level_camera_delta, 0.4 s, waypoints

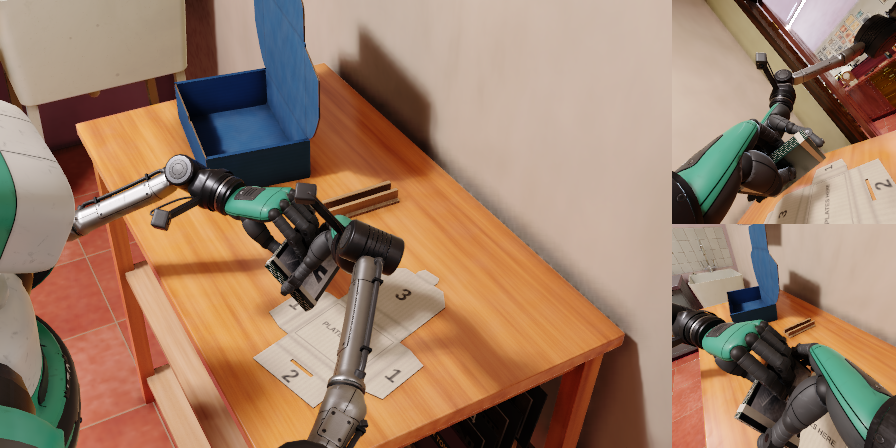R -40 797 918, -59 78 21, 37 3 93, 96, tips 15 -19 119, 21 113 120, 4 111 123, -12 111 120, -28 104 102. L -46 788 913, 62 69 -37, -58 72 38, 10, tips 16 -32 124, 22 -57 125, 4 -56 125, -12 -54 121, -27 -53 109. Camera 924, 0 62 78, 100 0 0

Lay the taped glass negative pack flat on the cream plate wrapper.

R499500500500500500500t499530506i500479506m500489502r500494502l500501500 L500499499500500500501t500501500i501499500m500499500r500498500l500499500
